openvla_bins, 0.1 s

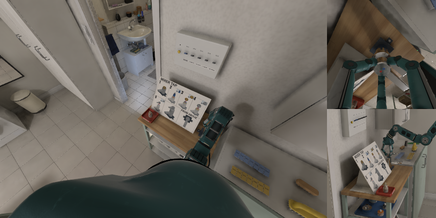R 322 115 785, 0 60 80, -43 72 -55, 31, tips 0 -22 151, 21 12 152, -23 13 151. Base. Camera 1711, 0 -60 -80

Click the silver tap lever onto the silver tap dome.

128 128 128 128 128 128 28 128 122 133 136 131 135 121 132 135 128 128 128
